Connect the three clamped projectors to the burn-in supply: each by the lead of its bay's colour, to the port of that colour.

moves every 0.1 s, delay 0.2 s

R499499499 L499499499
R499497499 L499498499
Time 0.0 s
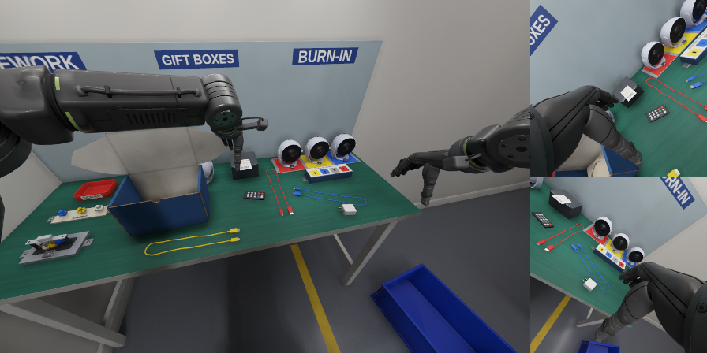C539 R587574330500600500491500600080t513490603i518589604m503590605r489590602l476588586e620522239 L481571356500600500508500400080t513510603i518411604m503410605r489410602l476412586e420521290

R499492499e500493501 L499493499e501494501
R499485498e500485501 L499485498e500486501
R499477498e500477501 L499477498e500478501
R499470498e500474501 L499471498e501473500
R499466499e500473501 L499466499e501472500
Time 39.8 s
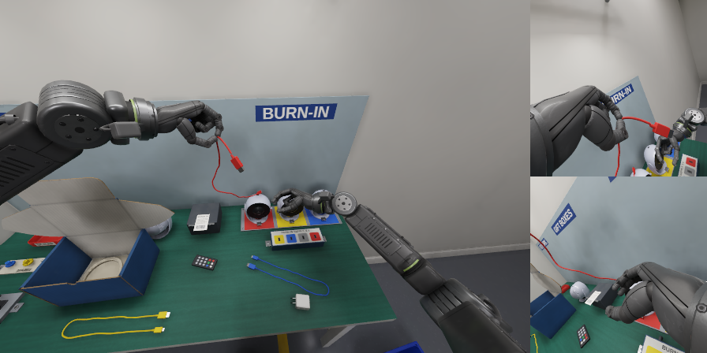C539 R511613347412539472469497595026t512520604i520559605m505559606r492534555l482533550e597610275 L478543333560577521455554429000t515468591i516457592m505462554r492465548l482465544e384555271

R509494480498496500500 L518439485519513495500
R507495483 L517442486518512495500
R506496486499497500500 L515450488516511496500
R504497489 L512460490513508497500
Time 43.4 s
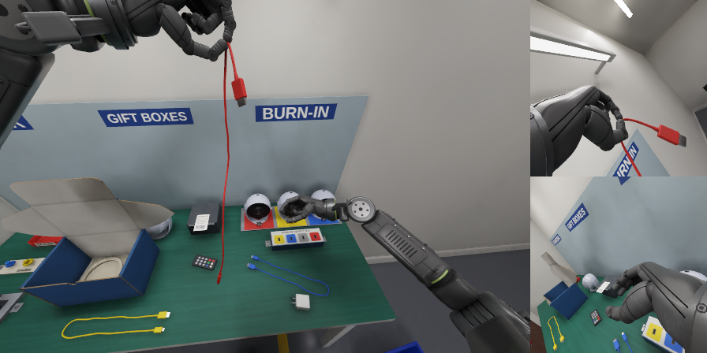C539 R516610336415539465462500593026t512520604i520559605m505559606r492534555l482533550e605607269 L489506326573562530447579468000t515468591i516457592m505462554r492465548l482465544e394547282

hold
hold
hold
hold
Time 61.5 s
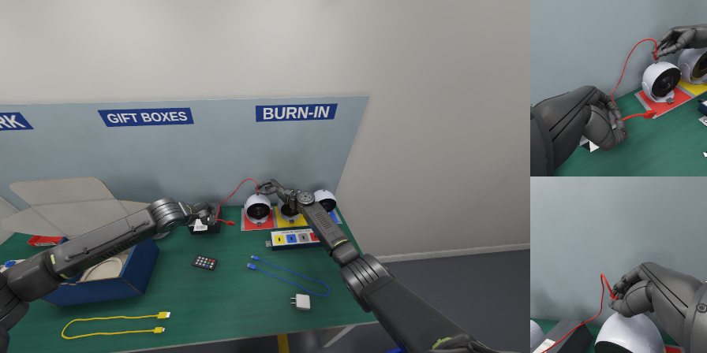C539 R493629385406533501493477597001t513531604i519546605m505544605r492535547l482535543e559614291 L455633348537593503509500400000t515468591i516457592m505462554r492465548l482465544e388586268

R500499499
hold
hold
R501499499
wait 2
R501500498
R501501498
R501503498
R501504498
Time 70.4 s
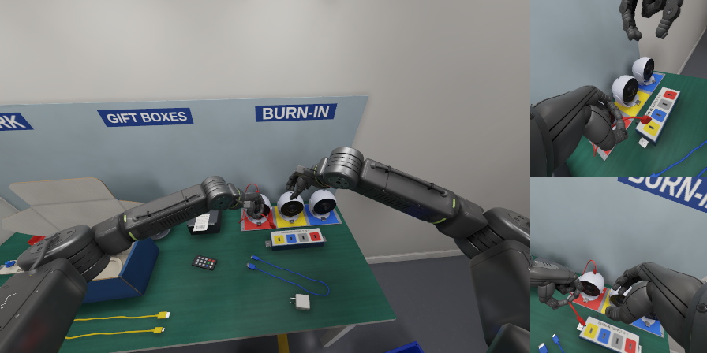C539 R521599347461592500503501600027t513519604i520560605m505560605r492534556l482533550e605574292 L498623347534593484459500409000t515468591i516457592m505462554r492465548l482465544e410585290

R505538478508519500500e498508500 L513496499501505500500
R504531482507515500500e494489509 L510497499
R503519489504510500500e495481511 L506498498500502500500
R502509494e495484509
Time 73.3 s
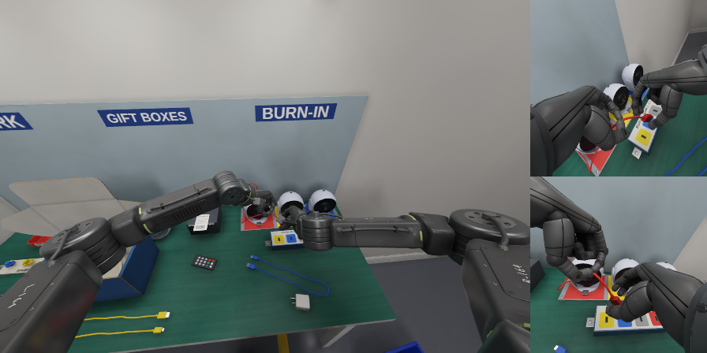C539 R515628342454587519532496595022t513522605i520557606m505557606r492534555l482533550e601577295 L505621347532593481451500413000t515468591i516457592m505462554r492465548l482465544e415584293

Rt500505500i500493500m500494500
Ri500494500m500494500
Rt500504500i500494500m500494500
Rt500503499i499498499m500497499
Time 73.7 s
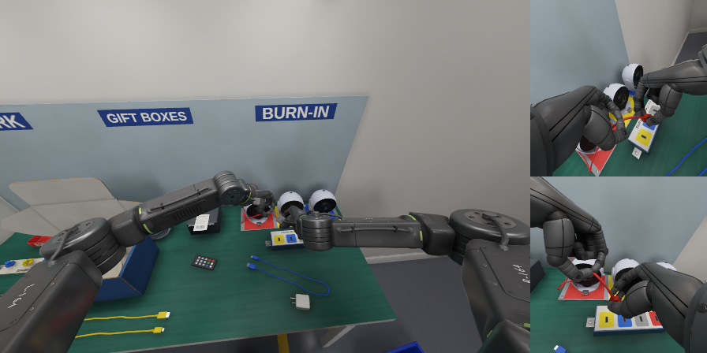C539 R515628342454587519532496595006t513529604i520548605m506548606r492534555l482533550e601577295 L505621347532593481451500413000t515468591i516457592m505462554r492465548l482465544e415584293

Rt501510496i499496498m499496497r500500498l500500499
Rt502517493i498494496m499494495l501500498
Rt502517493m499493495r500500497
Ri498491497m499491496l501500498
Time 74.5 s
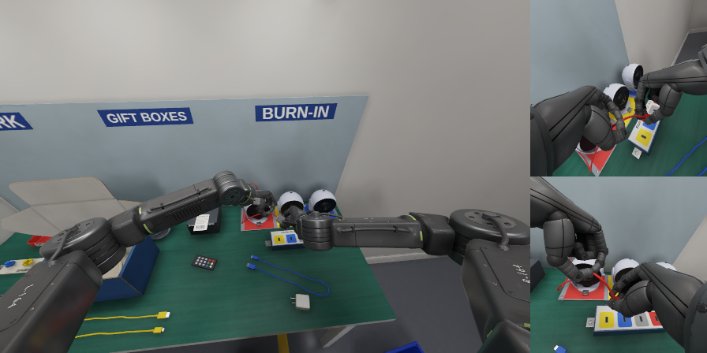C539 R515628342454587519531496595001t513531604i520545606m504546605r492534552l483533547e601577295 L505621347532593481451500413000t515468591i516457592m505462554r492465548l482465544e415584293

Rt501516494r500500498l500500498
Lt500499499i500500499m500501502r500500501l500500501
Lt499506500i498491500m500501506r500501503
Rr500501498l500501499 Lt499511500i497485500m500501507r500501507l500501504
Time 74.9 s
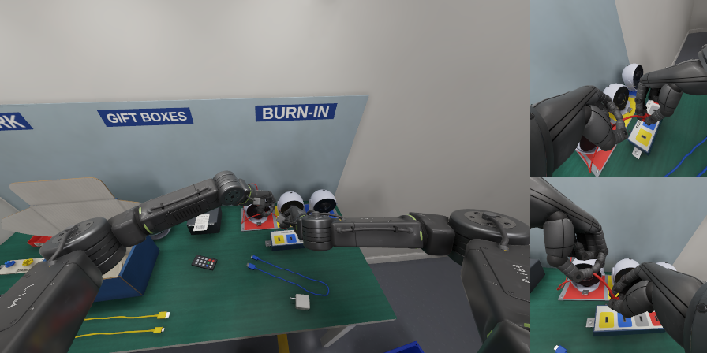C539 R515628342454587519531496595001t513531604i520545605m504545605r492534550l482533545e601577295 L505621347532593481451500413000t515468591i516457592m505462554r492465548l482465544e415584293

Lt500512500i498486500m500500506l500501503
Lt500508500
Ll501501503
hold
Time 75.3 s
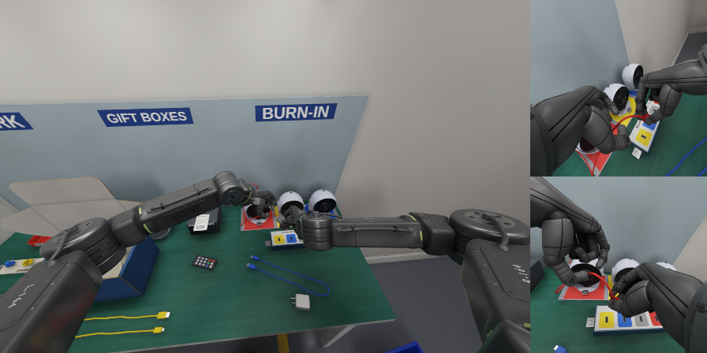C539 R515628342454587519532496595001t513531604i520545605m504545605r492535548l482534544e601577295 L505621347532593481451500413012t514478591i514443592m505464561r492466554l482466547e415584293

Rr499501499l500501499
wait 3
R500500498
R505505497 L499496499
R510509495501500501500 L498492500
R514511495503500504500 L497489500
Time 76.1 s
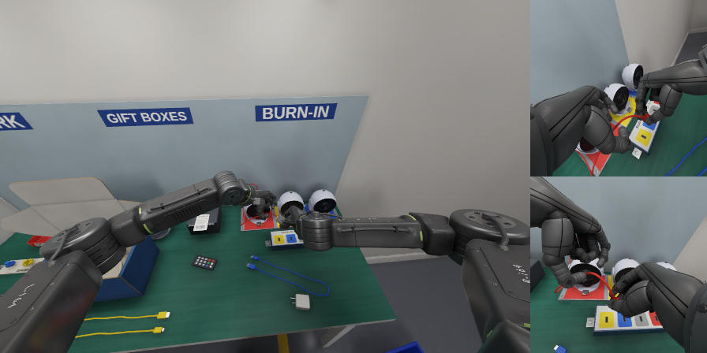C539 R515628342454587519531496595001t513531604i520545605m504545605r491536547l482535543e601577295 L505621347532593481451500413015t514480591i514441591m505463562r492466555l482467550e415584293

R516510496506500508500 L496487500
R517507498509501512500 L496486500
R518505500512501515500 L496486501500500499500
R519503501514502518500 L495487503499500498500
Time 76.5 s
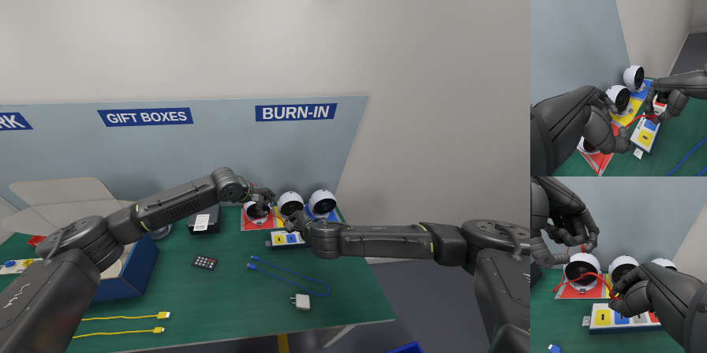C539 R520631341449583523532494595001t513531604i520545605m504545605r491536547l482535543e605579291 L504617347532593481451500413015t514480591i514441591m505463562r492466555l482467550e415583294

R519503501515503518500 L495490504498500497500
R519504501514505518500 L494496505497500496500
R518504501513507518500 L494502505496500495500
R518503501512510518500e504522477 L494507506496500494500
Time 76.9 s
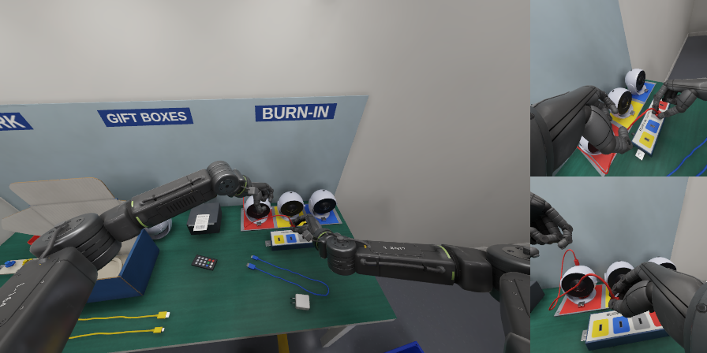C539 R526632343434566536537486592001t513531604i520545605m504545605r491536547l482535543e612583281 L502613348535592480451500413015t514480591i514441591m505463562r492466555l482467550e414581294

R517503501511513517500e500527477 L495510506495500493500
R517503501510515515500e497530477 L495512506495500493500
R516503501508517514500e492534477 L495512506495500492500
R515502501507519512500e488536476 L495512506495500492500
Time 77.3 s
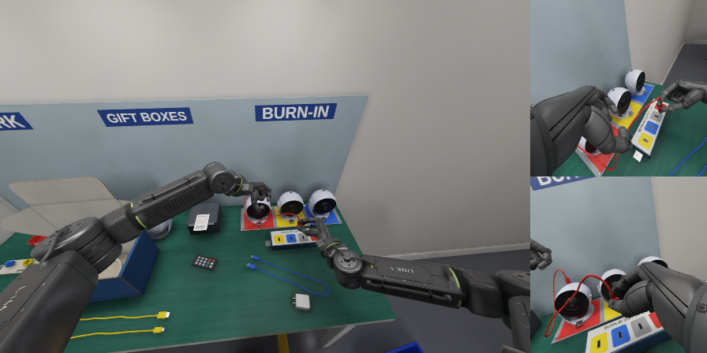C539 R532633344428546552550483585001t513531604i520545605m504545605r491536547l482535543e614590272 L501616351541588475451498413015t514480591i514441591m505463562r492466555l482467550e413583293

R515502501505521511500e485538476 L495512506495500492500
R515502501504523508500e481538478 L495512506495500493500
R514502501502524506500e477538479 L495512506495500493500
R513502501500524504500e473537481 L495512506495500493500
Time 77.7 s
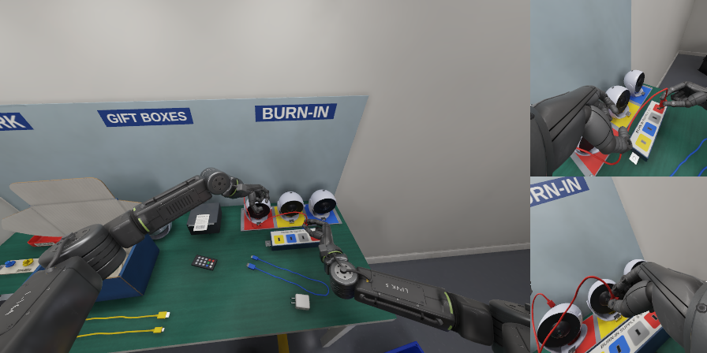C539 R537633345436532570570486571001t513531604i520545605m504545605r491536547l482535543e611601264 L500620353549582470450497413015t514480591i514441591m505463562r492466555l482467550e414587292

R512501501499524502500e468537481 L495512505494499492500
R511501501498524500500e464538483 L495513505494500492500
R511500501497524499500e458537484 L495513505495500493500
R510501501496524498500e454535485 L495512506495500493500
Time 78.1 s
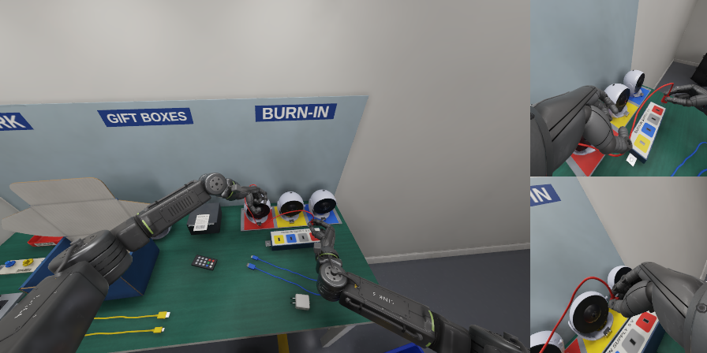C539 R543634347456529585587489549001t513531604i520545605m504545605r491536547l482535543e603614257 L499624355556575464450496413015t514480591i514441591m505463562r492466555l482467550e416591291

R510502502495523498500e450532487 L496510506495500494500
R509507502495522498500e449528490 L496509505496500495500
R507513502496519498500e450524490 L497508503497500495500
R504521500497513499500e458518488 L498506502498499496500
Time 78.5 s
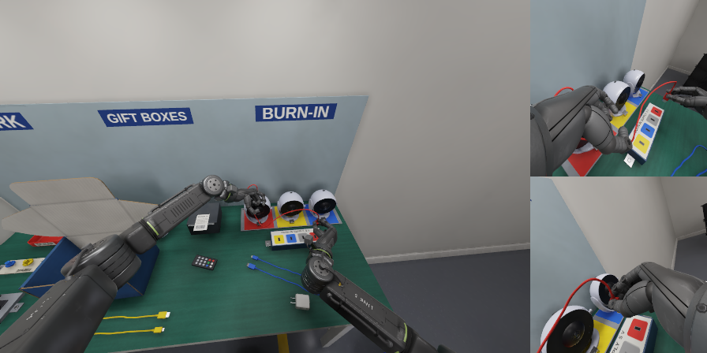C539 R547634348481534592597489524001t513531604i520545605m504545605r491536547l482535543e589626251 L497628357561568460450494414015t514480591i514441591m505463562r492466555l482467550e420595291

R502524499499507499500e469512488 L498505501498499497500
R501519498e482507491
R500510499
R500503499
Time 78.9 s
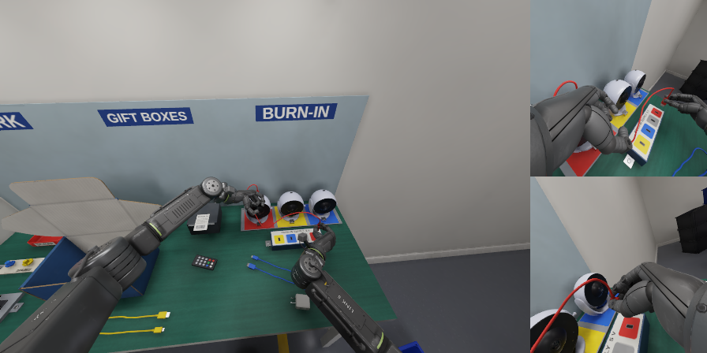C539 R550641348495537593599488510001t513531604i520545605m504545605r491536547l482535543e575632247 L497630358565564458450494414015t514480591i514441591m505463562r492466555l482467550e422596291

hold
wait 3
R501507500499498499500e497500497
R502515501499496497500e495501493
R502519501499495497500e493502491
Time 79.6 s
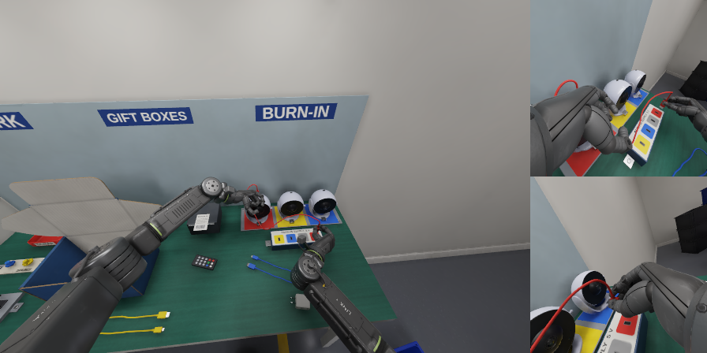C539 R550643348496537593599488509001t513531604i520545605m504545605r491536547l482535543e573633246 L497630359565564458450494414015t514480591i514441591m505463562r492466555l482467550e422597291

R501517500499496498500e493503493
R500512499e495502496
Re497501499
hold
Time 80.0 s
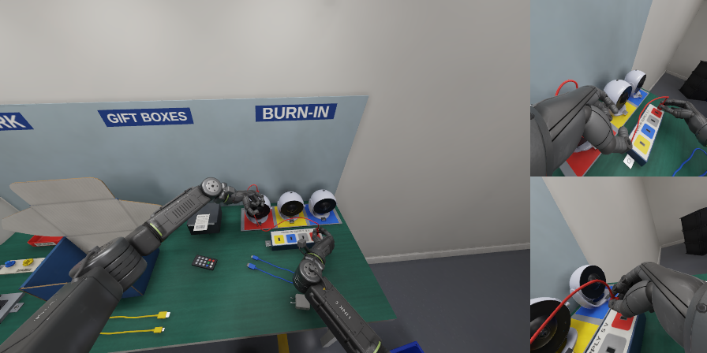C539 R550649349492538592598486514001t513531604i520545605m504545605r491536547l482535543e571634243 L497630359565564458450494414015t514480591i514441591m505463562r492466555l482467550e422597291

hold
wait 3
R501499500e496501500
R501499501e494501498
hold
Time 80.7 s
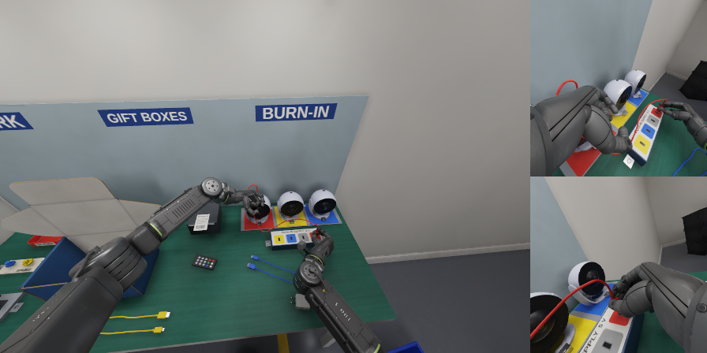C539 R550650349492539592598485515001t513531604i520545605m504545605r491536547l482535543e571634242 L497630359565564458450494414015t514480591i514441591m505463562r492466555l482467550e422597291

hold
hold
hold
hold
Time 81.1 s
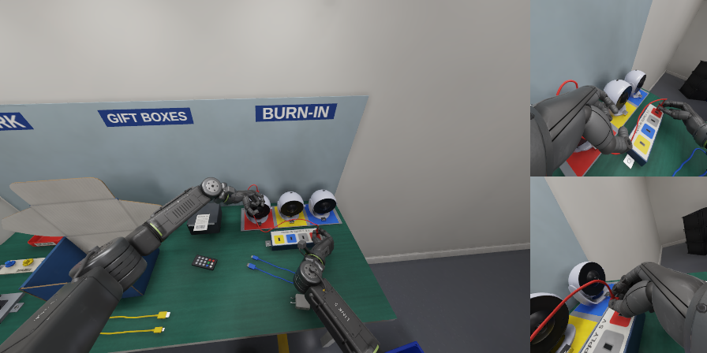C539 R550650349492539592598485515001t513531604i520545605m504545605r491536547l482535543e569634242 L497630359565564458450494414015t514480591i514441591m505463562r492466555l482467550e422597291

hold
hold
R501500499
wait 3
R500500498
R499501498
R499503498
R499504498
R500503499
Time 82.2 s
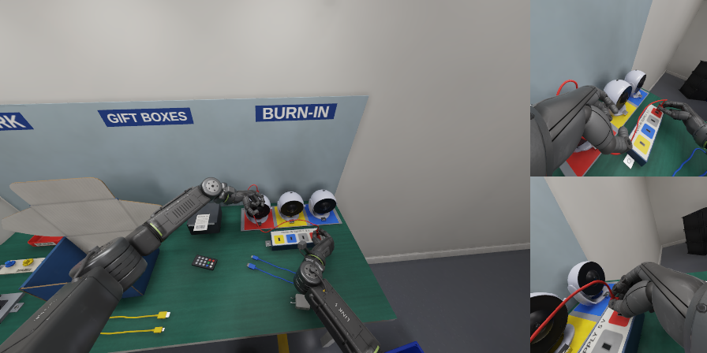C539 R550651349492539592598485515001t513531604i520545605m504545605r491536547l482535543e569634241 L497630359565564458450494414015t514480591i514441591m505463562r492466555l482467550e422597291

hold
hold
R500501499
hold
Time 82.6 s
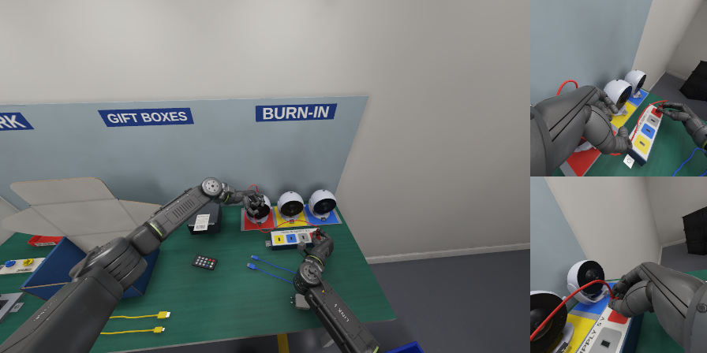C539 R550652349492539592598485515001t513531604i520545605m504545605r491536547l482535543e569634242 L497630359565564458450494414015t514480591i514441591m505463562r492466555l482467550e422597291

hold
Rt503529486i496485493m500486492r500500501l500500501
R499501499t507543469i494477486m499478484
Rt509547460i492473483m499474480
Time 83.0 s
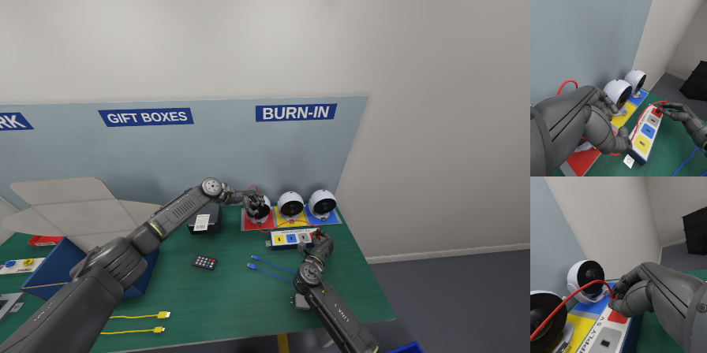C539 R550652349492539592598485515001t513531604i520545605m504545605r491536547l482535543e569634242 L497630359565564458450494414015t514480591i514441591m505463562r492466555l482467550e422597291

Rt509547459m498474480r500501499
R498502500500503500500l500500499
R497503500500506500500i492473483
R495505500500508500500m498473480
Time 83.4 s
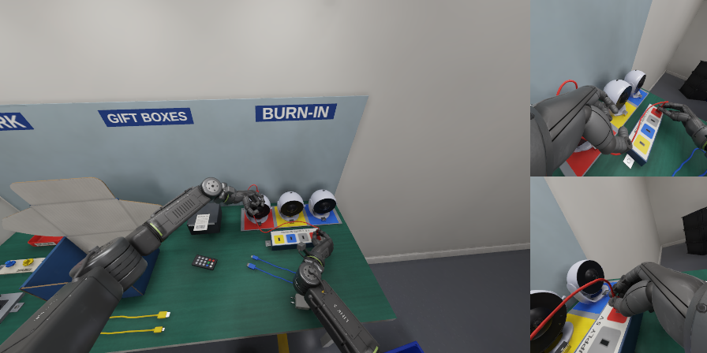C539 R550652349492539592598485515000t514533603i520544605m505545605r491536548l481535544e569634242 L497630359565564458450494414015t514480591i514441591m505463562r492466555l482467550e422597291

R495505500500508500500
R495507500500508500500
R496508500500507500500 L500500500
R496508501499505501500i491471482m497471479
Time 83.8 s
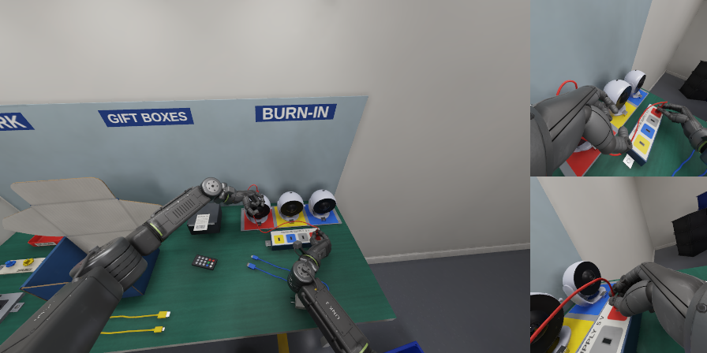C539 R549653349500538592599485506000t515534603i521545606m505546606r491536547l481535543e564635243 L497630359565564458450494414015t514480591i514441591m505463562r492466555l482467550e422597291

R497509501499504501500
R497508501
R498508500
hold
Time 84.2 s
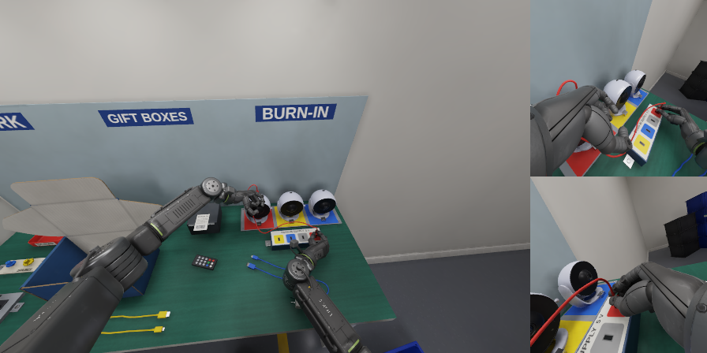C539 R549654350506538592599485500000t515535603i521545606m506547606r491536547l481535543e560636245 L497630359565564458450494414015t514480591i514441591m505463562r492466555l482467550e422597291

hold
hold
R499508500499498501500
R500508500499496501500
R500509500499495501500
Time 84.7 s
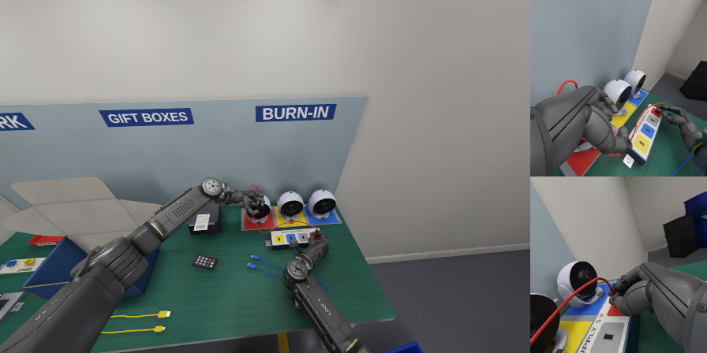C539 R549654350507538592599484499000t515535602i522546606m506547607r491536547l481535543e560636246 L497630359565564458450494414015t514480591i514441591m505463562r492466555l482467550e423597292

R500510501499495501500
R500510501
hold
R500509501498499501500
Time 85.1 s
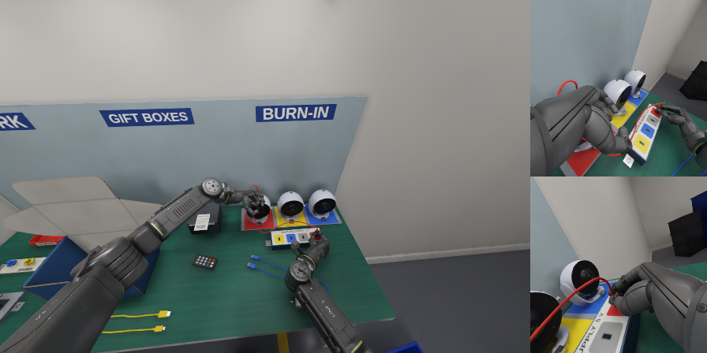C539 R549654350502537593599484504000t516535603i522546606m506547606r491536547l481535543e562635245 L497630359565564458450494414015t514480591i514441591m505463562r492466555l482467550e423597292

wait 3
R500506500t505541468i490472484m497472481
R500502500t504537475i492476487m497476484
R500499500t502531482i493479490m498479487r500500499
R500496499t501525487i494483492m498482490
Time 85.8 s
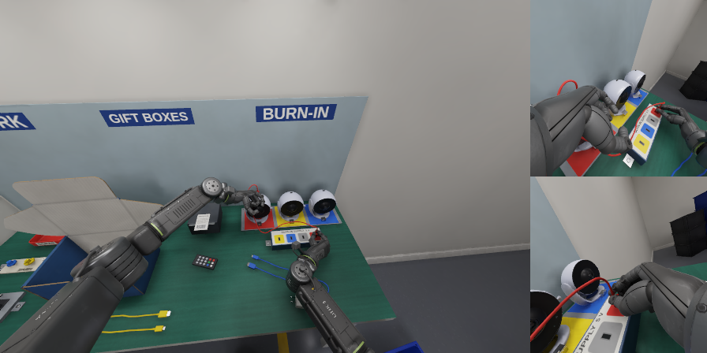C539 R549654350501538593599484505000t516535603i522546606m506547607r491536547l481535543e563635245 L497630359565564458450494414015t514480591i514441591m505463562r492466555l482467550e423597292

R500496499t501523489i495484493m498484491
Rt501521490i496486494m499485492
Rt501520492m498486493
Rt502520492i497487495m498487493
